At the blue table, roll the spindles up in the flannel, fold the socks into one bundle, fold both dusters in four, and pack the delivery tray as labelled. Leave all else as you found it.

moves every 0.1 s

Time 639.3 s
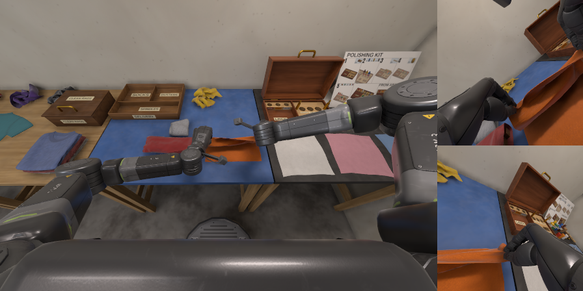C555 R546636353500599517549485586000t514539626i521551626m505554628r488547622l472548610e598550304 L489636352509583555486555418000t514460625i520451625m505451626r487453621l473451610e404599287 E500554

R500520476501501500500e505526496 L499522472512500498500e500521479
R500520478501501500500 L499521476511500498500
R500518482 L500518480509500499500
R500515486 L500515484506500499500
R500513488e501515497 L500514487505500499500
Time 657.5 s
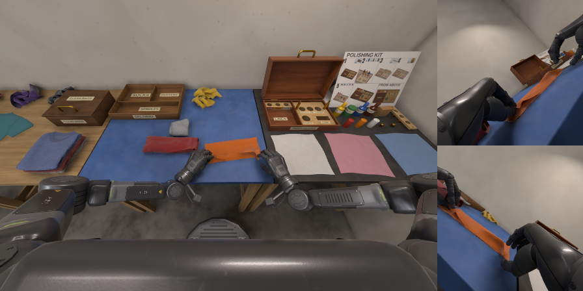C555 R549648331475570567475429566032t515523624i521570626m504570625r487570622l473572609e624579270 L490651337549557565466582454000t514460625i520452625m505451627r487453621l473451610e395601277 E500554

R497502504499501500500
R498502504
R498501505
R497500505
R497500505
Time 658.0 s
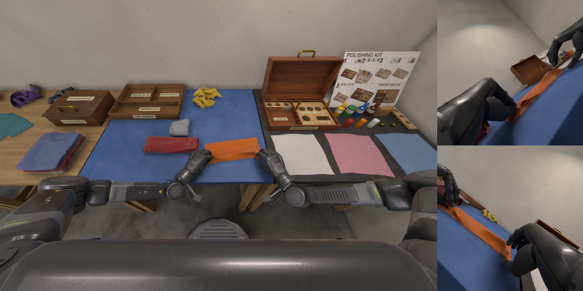C555 R548649333476571566476430567032t515523624i521570626m504570625r487570622l473572609e622581272 L490651337549557565466582454000t514460625i520452625m505451627r487453621l473451610e395601277 E500554

R497500505
R498500505
R498500505
R498499505
R498499506
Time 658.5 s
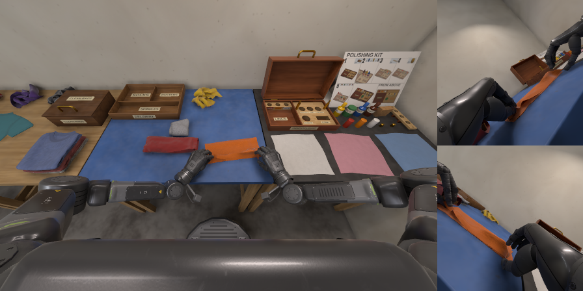C555 R547650336476571566476430567031t515524624i521570626m504570625r487570622l473572609e621581274 L490651337549557565466582454000t514460625i520452625m505451627r487453621l473451610e395601277 E500554

R498499506
R498499505
R498500504
hold
hold
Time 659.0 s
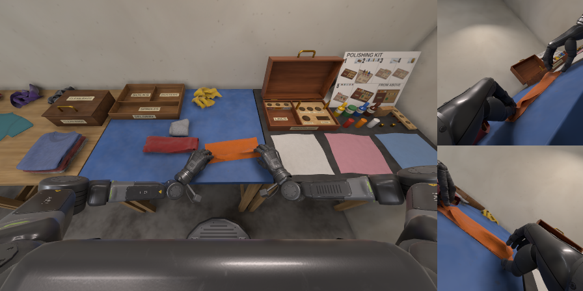C555 R546650338476571566476430567031t515524624i521570626m504570625r487570622l473572609e620581275 L490651337549557565466582454000t514460625i520452625m505451627r487453621l473451610e395601277 E500554

R500499500t500499500i500501500r500501500
R499499502497500499500t500495500i500504500m500503500r500504500l500503500
R499499504492500497500t500494500r500503500
R499498505488500495500t500494500l500503500
R498498504487500495500t499494500
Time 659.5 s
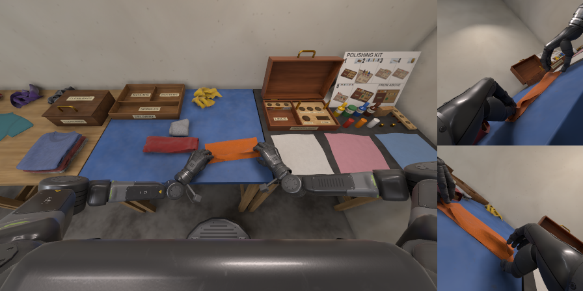C555 R546650340480580557473440575037t516521624i521574626m504573625r487573622l472575609e621578276 L490651337549557565466582454000t514460625i520452625m505451627r487453621l473451610e395601277 E500554

R498499504488499496500
R498499504488499496500e499484510
R499499503488500495500t499497501
R498499503488500495500
R498500503488500496500t500501500
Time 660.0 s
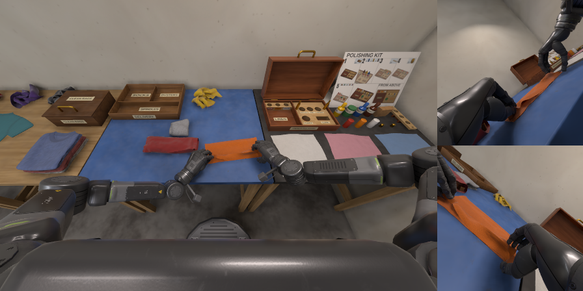C555 R545650341486592537468460586041t514517625i521574626m504573625r487573622l472576609e620571281 L490651337549557565466582454000t514460625i520452625m505451627r487453621l473451610e395601277 E500554

R497500502489500496500e490476522
R493502501490499497500t501502500e476461539
R498501502492500497500e464449546
R504499503495501497500t500501500e472460531
R505499502
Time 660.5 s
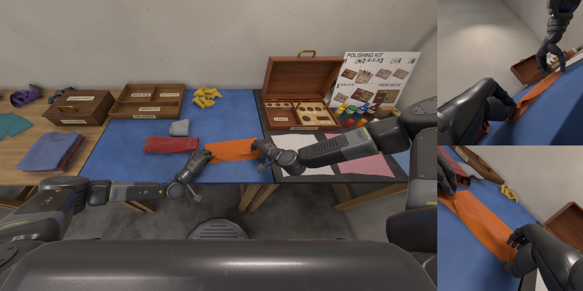C555 R545651341491597524466474591039t515520624i521574626m504573625r487573622l472576609e609552296 L491651337549557565466582454000t514460625i520452625m505451627r487453621l473451610e395601276 E500554

R502501499
R501500499499499500500
hold
R500499499500500500500
hold
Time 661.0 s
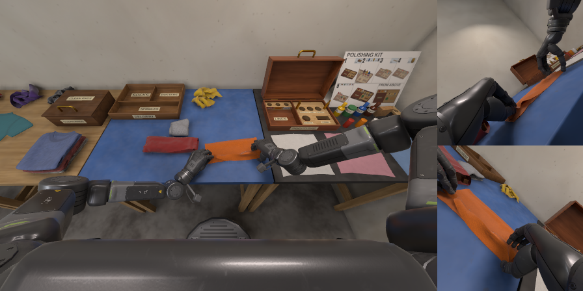C555 R545651341491597523466475591038t515520624i521574626m504573625r487573622l472576609e609551297 L490651337549557565466582454000t514460625i520452625m505451627r487453621l473451610e395601276 E500554

hold
R498495501499495499500t500495500i500505500m500505500r500505500l500505500
R497491502498491499500e503491497
R497490503498489498500e504491496
R498494502498489498500
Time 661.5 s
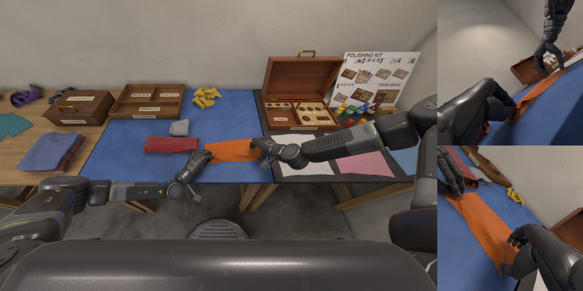C555 R544649342490598519454478586048t515516624i521578626m504578625r487578622l472581609e610549296 L490651337549557565466582454000t514460625i520452625m505451627r487453621l473451610e395601277 E500554

R499497502497488498500r500501500
R499499502497488498500
R499501502497488498500
R500503501498489499500
R501502501499493499500
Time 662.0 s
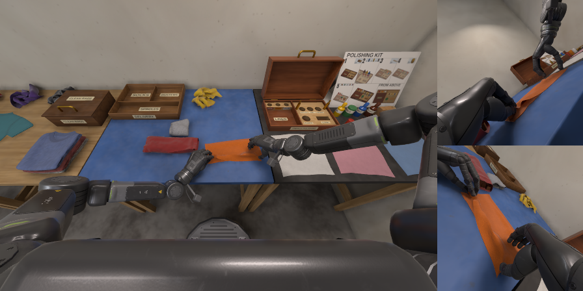C555 R544650343490599512437484576048t515515624i521579626m504578625r487579622l472581609e610547296 L490651337549557565466582454000t514460625i520452625m505451627r487453621l473451610e395601276 E500554

hold
hold
R499499499
hold
hold
R499499499
R499499498
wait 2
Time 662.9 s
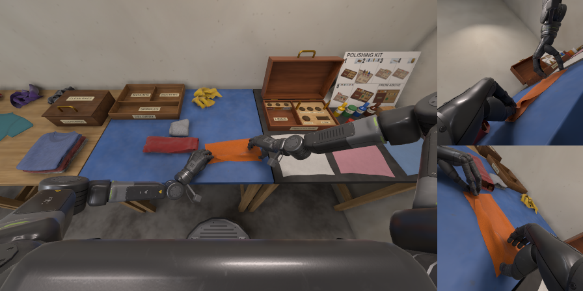C555 R544650343490599512436484575048t515515624i521579626m504578625r487579622l472581609e609547296 L490651337549557565466582454000t514460625i520452625m505451627r487453621l473451610e395601276 E500554

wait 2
R500500500
R500501500
R500502499
R500502499
R500502500
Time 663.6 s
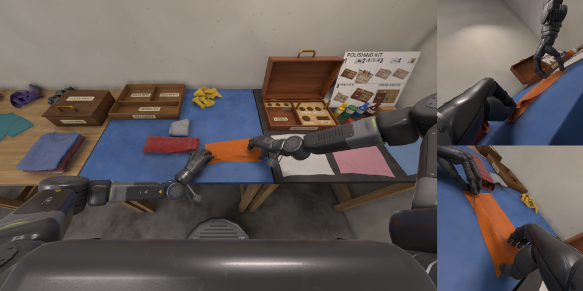C555 R544651343490599512436484575048t515515624i521579626m504578625r487579622l472581609e610548296 L490651337549557565466582454000t514460625i520452625m505451627r487453621l473451610e395601276 E500554

R500502500
R500502499
R500501499500501500500
R500499499500500500500
hold
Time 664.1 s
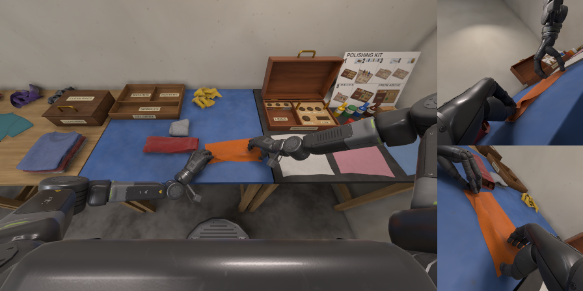C555 R544652343490599512436485575048t515515624i521579626m504578625r487579622l472581609e609548296 L490651337549557565466582454000t514460625i520452625m505451627r487453621l473451610e395601277 E500554

hold
hold
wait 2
R499500500498501499500
R499501500496501498500e493494506
R499501500497500498500
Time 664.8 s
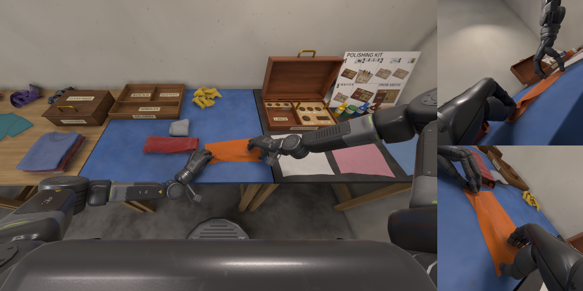C555 R544652343492599509436488576048t515516624i521579626m504578625r487579622l472581609e608547297 L490651337549557565466582454000t514460625i520452625m505451627r487453621l473451610e395601276 E500554

R500501500
Rt501499501
R500501499500500500500
hold
hold
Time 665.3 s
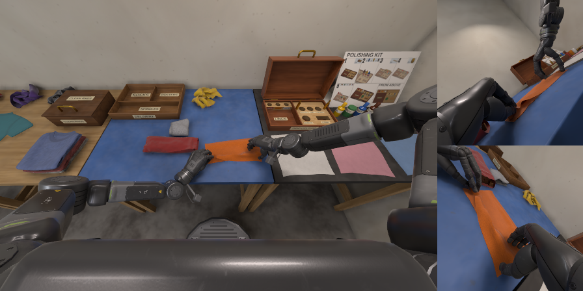C555 R544652344493599508436489576048t515515625i521579626m504578625r487579622l472581609e607546298 L490651337549557565466582454000t514460625i520452625m505451627r487453621l473451610e395601277 E500554

R501502499499499500500t500505500i500494500m500495500r500495500l500495500
R501503498
Rt500505499i500494499m500495500r500495500l500495500
Rt500506499i500494499m500495500r500494500l500495500
Ri500494500m500495500r500494500l500495500
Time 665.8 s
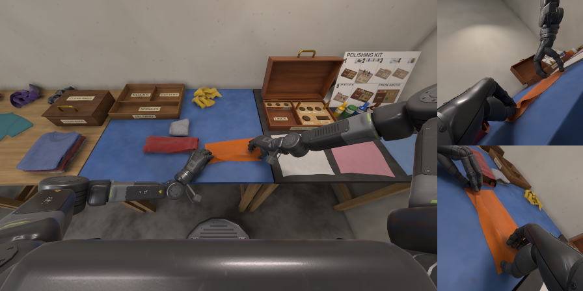C555 R544652343493600506436491576035t515520624i521570625m504571625r487571622l472574609e606546299 L490651337549557565466582454000t514460625i520452625m505451627r487453621l473451610e395601277 E500554

Rt500504500i500496500m500495500r500494500l500495500
Rt500503500i500496500m500495500r500494500l500495500
Rt500503500i500495500m500495500r500494500l500495500
Rt500504500m500495500r500494500l500495500
Rt500504500i500496500m500495500r500494500l500495500
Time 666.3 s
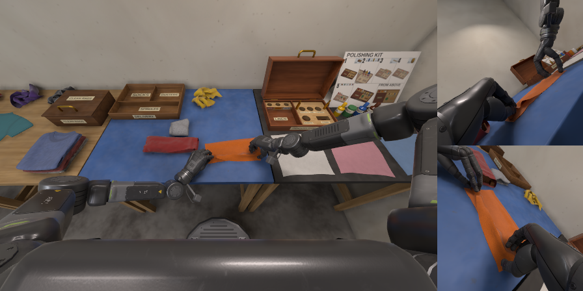C555 R544652343493600506436490576025t515524624i521563625m504563625r487562622l472566609e607546299 L490651337549557565466582454000t514460625i520452625m505451627r487453621l473451610e395601277 E500554

Rt500504500i500495500m500495500r500494500l500495500
Rt500504500i500495500m500495500r500494500l500495500
R500501500t500504500i500495500m500495500r500494500l500495500
Rt500505500i500495500m500495500r500494500l500495500
Rt500505500i500495500m500494500r500494500l501495500
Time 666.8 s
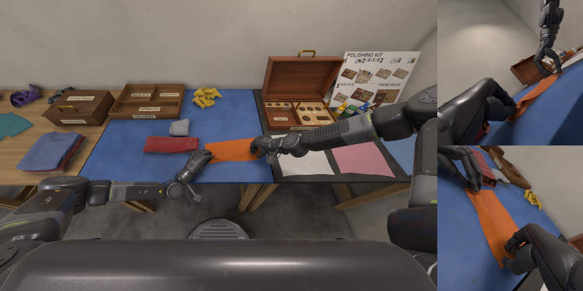C555 R544653343493600506436490576012t515529624i521556626m504556626r487553622l472558609e607546298 L490651337549557565466582454000t514460625i520452625m505451627r487453621l473451610e395601277 E500554

Rt500505500i500495500m500494500r500494499l501495500
Rt500505500i500494500m500494500r500495499l500495500
Rt500505500i500494499m500494499l500495500
Rt500505500i500494498m500495499l500495500
Rt500506500
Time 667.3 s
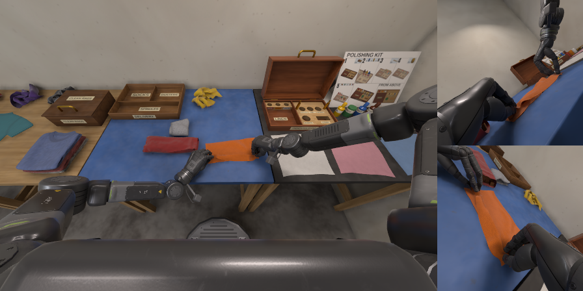C555 R544653343493600507436490576000t515534625i521549625m503549626r487547621l472550609e607546298 L490651337549557565466582454000t514460625i520452625m505451627r487453621l473451610e395601277 E500554

Rt500506500
Rt500507498m501497499
Rt501514495i499493498m501494498
Rt502521491i499488495m501492496
Rt502523491
hold
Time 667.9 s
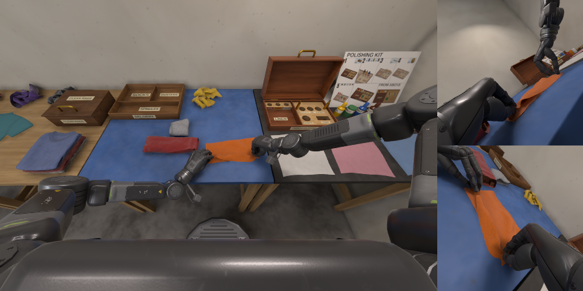C555 R544653343493600507436490576000t516536624i522549625m503547625r487547621l472549609e607546298 L490651337549557565466582454000t514460625i520452625m505451627r487453621l473451610e395601277 E500554

hold
R501497499502499501500t501521492
R501493499504498503500
R501491499505497504500
R502491499505497504500
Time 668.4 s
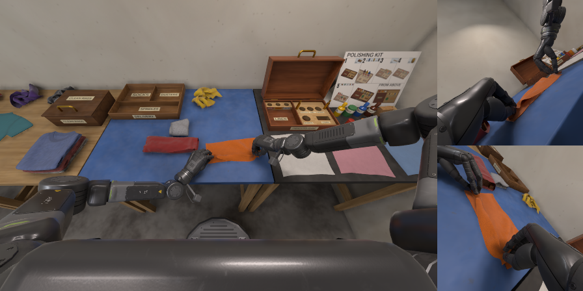C555 R545651343489599511434485574000t517537624i522550625m503547625r487547621l472549609e611549294 L490651337549557565466582454000t514460625i520452625m505451627r487453621l473451610e395601276 E500554

R501490499504497503500
R501490499504497503500
R501490500505497504500
R502492500504498504500
R501494500503499502500
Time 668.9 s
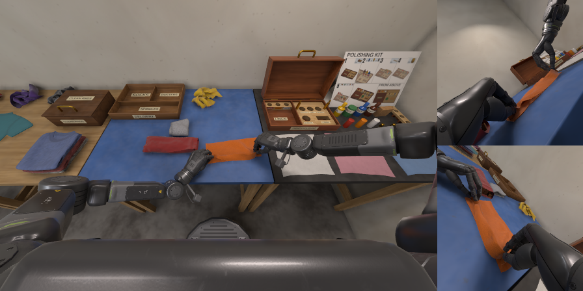C555 R545646344482597518432475569000t517537624i522550625m503547625r487547621l472549609e619553287 L490651337549557565466582454000t514460625i520452625m505451627r487453621l473451610e395601276 E500554

R500497499
hold
hold
hold
R500488507 L499486507497500500500
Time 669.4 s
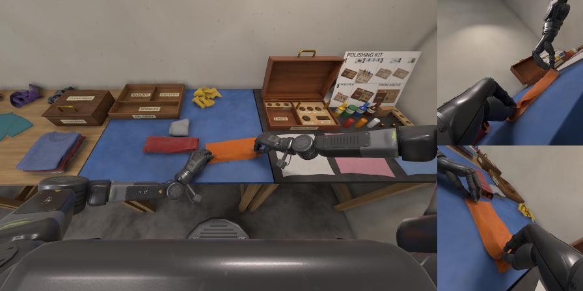C555 R545645344482596519432474568000t517538624i522550625m503547625r487547621l472549609e619554286 L490651337549558565466581453000t514460625i520452625m505451627r487453621l473451610e395601276 E500554

R500477514 L499473515493500500500
R500472518499500500500 L498466519491500500500
R501474518 L498468519491500500500e491477511
R501474519 L498468521492500500500e493476513
R501474520 L499469522492500500500e495475514
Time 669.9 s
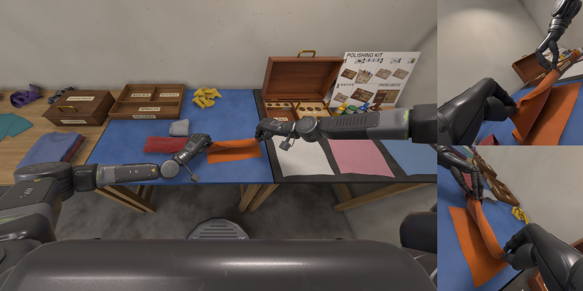C555 R546632354481597518432474568000t517538624i522550625m503547625r487547621l472549609e617544288 L490634348549567555466573441000t514460625i520452625m505451627r487453621l473451610e390591281 E500554

R501474521 L499470522491500500500e496474515
R500474521 L499469522491500500500e498472517
R500475523e496494503 L498470524492500500500e500470518
R500474525e498501502 L498470527492500500500e503468518
R502472529e498504504 L499470530493500500500e505466519
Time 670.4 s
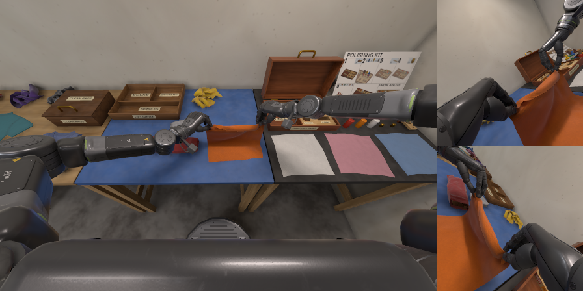C555 R546618367482597518431474568000t517538624i522550625m503547625r487547621l472549609e614539290 L489619361549575544466563431000t514460625i520451625m505451627r487453621l473451610e390576290 E500554

R502472531e495504506 L499471531493500500500
R500475528e493505508 L498472532492500500500
R499475528e492507509 L498471531492500500500
R499478526e491506509 L498473529492499500500
R500478523e490504510 L499475525493499500500
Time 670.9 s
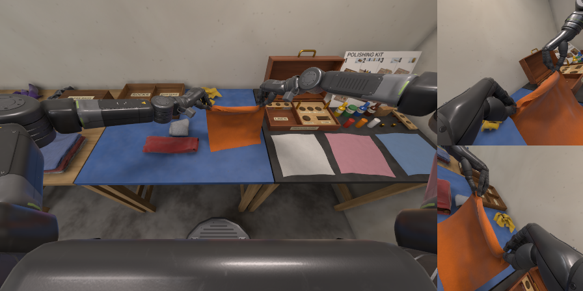C555 R546606382482597518432474568000t517538624i522550625m503547625r487547621l472549609e610541294 L489605377550580533466553422000t514459625i520451625m505451627r487453621l473451610e395556299 E500554

R500479520e489500510 L499476523495500500500
R500481518e489499509 L499479520497500500500
R499483517e488500510 L499480518498499500500
R499484516e489501508 L499480517498500501500
R500485514e488500510 L499481516498500501500
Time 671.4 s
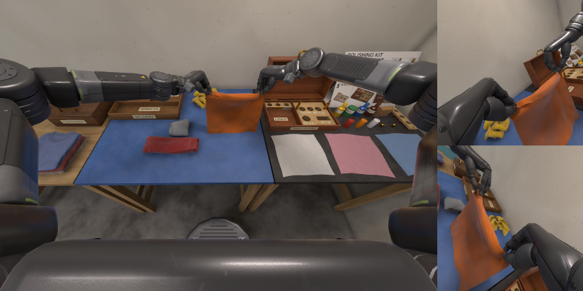C555 R546597392481597518432474568000t517538624i522550625m503547625r487547621l472549609e605541299 L489595388549582528465548419000t514459625i520451625m505451627r487453621l473451610e403541304 E500554

R500485513 L499483515498500500500
R500486511 L500484513498500500500
R500489509 L499486510498500500500
R499492505 L499490505
hold
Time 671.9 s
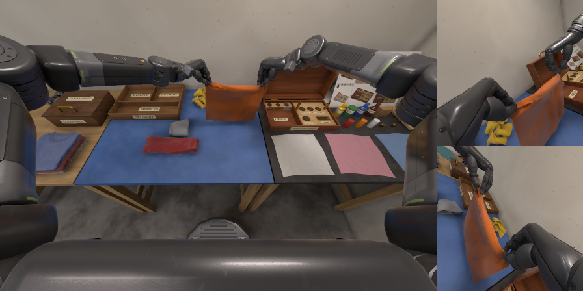C555 R546592397481597518432474568000t517538624i522550625m503547625r487547621l472549609e600541302 L489589393550583525465546418000t514459625i520451625m505451627r487453621l473451610e409533305 E500554

L499498499500499500500
L499499499
hold
hold
R500499499
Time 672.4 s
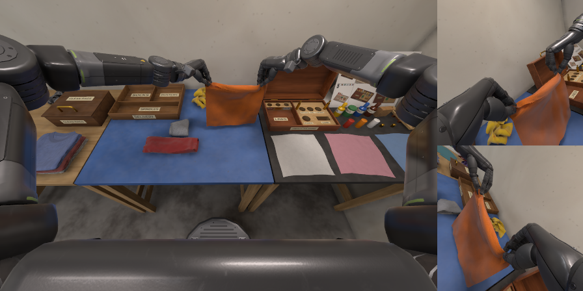C555 R546592397481597518432474568000t517538624i522550625m503547625r487547621l472549609e600541302 L489589394549583526466546418000t514459625i520451625m505451627r487453621l473451610e409533305 E500554

R501499499
hold
hold
hold
hold
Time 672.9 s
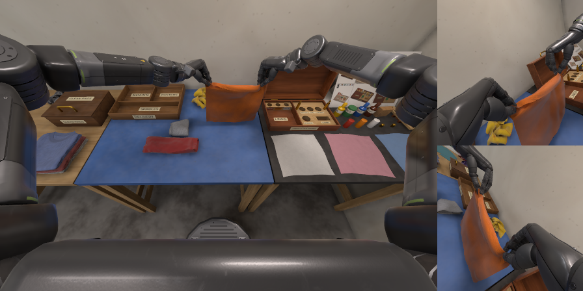C555 R546592397481597518432474568000t517538624i522550625m503547625r487547621l472549609e600541302 L489589394549583526466546418000t514459625i520451625m505451627r487453621l473451610e409533305 E500554

hold
hold
hold
hold
hold
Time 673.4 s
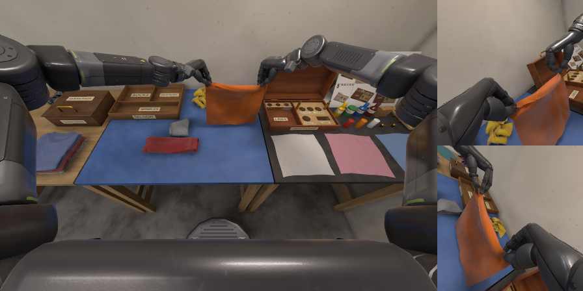C555 R546592397481597518432474568000t517538624i522550625m503547625r487547621l472549609e600541302 L489589394549583526466546418000t514459625i520451625m505451627r487453621l473451610e409533305 E500554

hold
hold
hold
hold
hold
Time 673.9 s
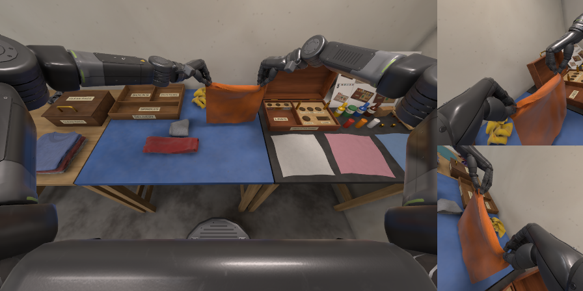C555 R546592397481597518432474568000t517538624i522550625m503547625r487547621l472549609e600541302 L489589394549583526466546418000t514459625i520451625m505451627r487453621l473451610e409533305 E500554

hold
hold
hold
hold
hold
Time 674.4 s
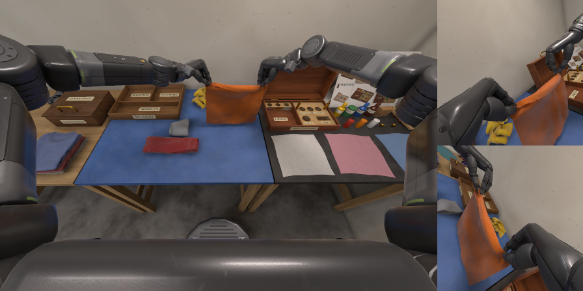C555 R546592397481597518432474568000t517538624i522550625m503547625r487547621l472549609e600541302 L489589394549583526466546418000t514459625i520451625m505451627r487453621l473451610e409533305 E500554

hold
hold
hold
hold
R500505497 L499506497
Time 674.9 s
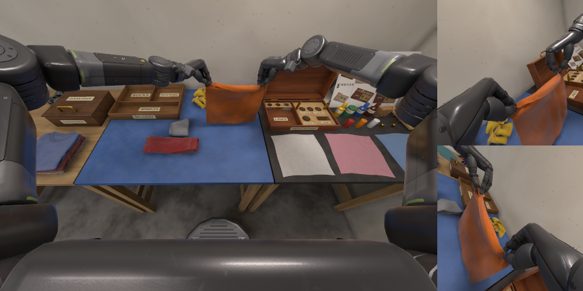C555 R546592397481597518432474568000t517538624i522550625m503547625r487547621l472549609e600541302 L489589394549583526466546418000t514459625i520451625m505451627r487453621l473451610e409533305 E500554

R500511495 L499513494
R500515492 L499517491
R500514489 L500516489
R500515485500499500500 L500516485
R500514481 L499515481501501501500
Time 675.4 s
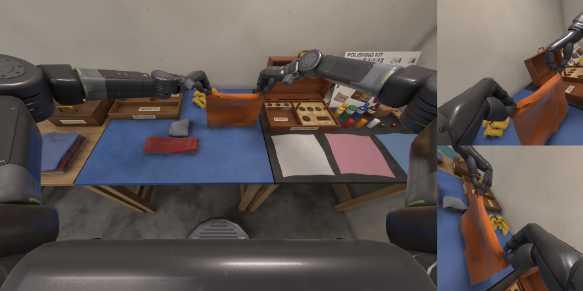C555 R547601392481597518431474568000t517538624i522550625m503547625r487547621l472549609e604544300 L489598388549583526466546418000t514459625i520451625m505451627r487453621l473451610e405541305 E500554

R500515478e511498491 L499515477502501501500
R500515476 L499514475503500500500
R499515476 L499516474503500500500
R500514478 L499515476503500500500
R500515478 L500516476504500500500
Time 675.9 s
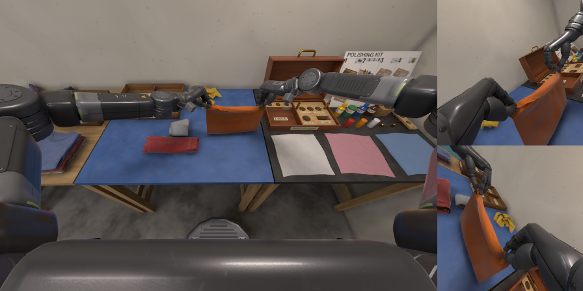C555 R547609381481597518431474568000t517538624i523550626m503547625r487547621l472549609e610543294 L489606376549582530465550420000t514459625i520451625m505451627r487453621l473451610e397551301 E500554

R500516478 L500516477504500500500
R500516477 L499517476504500499500
R500517476 L499518475504500499500e490526488
R500518475 L499521473505500500500e491527487
R500520473 L499521472507500500500e491531484
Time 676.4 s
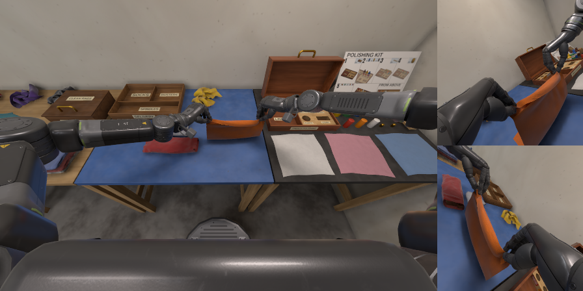C555 R547619368481597518431474568000t517538624i523550626m503547625r487547621l472549609e615542290 L489617363549579537466557425000t514459625i520451625m505451627r487453621l473451610e391566294 E500554

R500522472 L499524470508500500500e492535481
R500522471 L499524470508500500500
R500522472 L499524470508500500500
R500521474 L499523472508500500500
R500520476 L499522475508500500500
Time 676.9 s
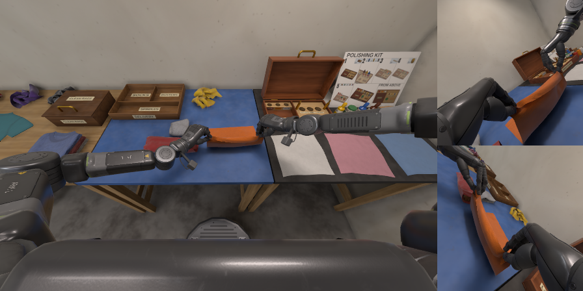C555 R547631355481597518431474568000t517538624i523551626m503547625r487547621l472549609e616541289 L489630349549573549466567434000t514460625i520452625m505451627r487453621l473451610e388583284 E500554

R500519477 L500522476507501500500e500522484
R500517479e500504501 L500521477507501500500e501518487
R500517480e503508498 L500520478507500500500e502517487
R500516480e505511496 L500518478507500500500e502517487
R500513481e505510495 L499516480507500500500e502514489
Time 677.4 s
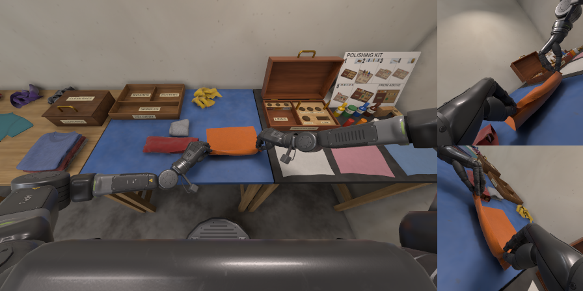C555 R547640345481597518431474568000t517538624i523551626m503547625r487547621l472549609e616544289 L489640339549566557465574443000t514460625i520452625m505451627r487453621l473451610e388594276 E500554

R500511481e506508495 L499515480506500500500
R500509482e505508495 L500512482504500500500
R500509483e505509493 L500511483503500500500
R500508485e505509494 L499510484503500500500
R499503491e503503497 L499505490
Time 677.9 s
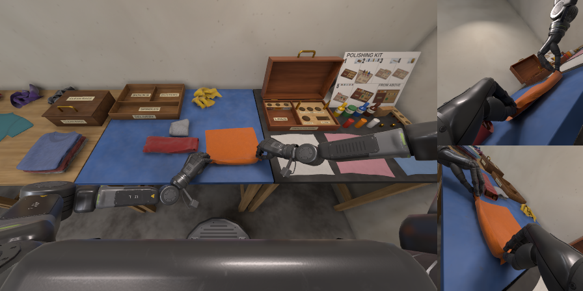C555 R547646336481597518431474568000t517538624i523551626m503547625r487547621l472549609e619548286 L489647329549561562465579449000t514460625i520452625m505451627r487453621l473451610e389599272 E500554

Re501500499 L500502496501500500500
R500499499
hold
L499499500
hold
R500499498 L499498498
R499499492e504502495 L499498492
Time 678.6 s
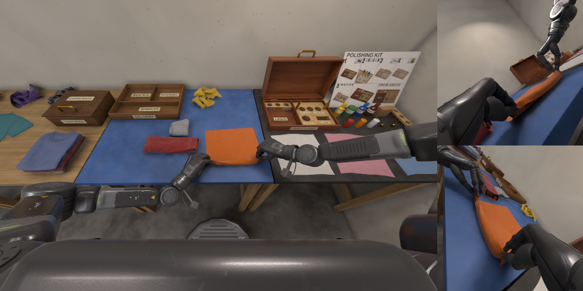C555 R547646335481597518431474568000t517538624i523551626m503547625r487547621l472549609e619548286 L489647329549561562466579450000t514460625i520452625m505451627r487453621l473451610e390600272 E500554

R499498485e506503492 L499498485
R500498484500501499500e506502492 L500499485
R500499488e505501494 L500500488
R499501494e503504496 L499500494
R499502499e502506497 L499502499500501500500
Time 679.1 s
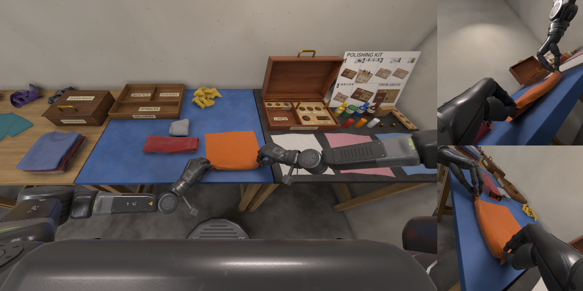C555 R547646329482597518431475568000t517538624i523551626m503547625r487547621l472549609e622549283 L489647323549561562466579450000t514460625i520452625m505451627r487453621l473451610e388600269 E500554

R500505501 L499504501
R500508501 L500507500
R500510501 L500509500
R500510501 L499509500
R500507501 L499506500
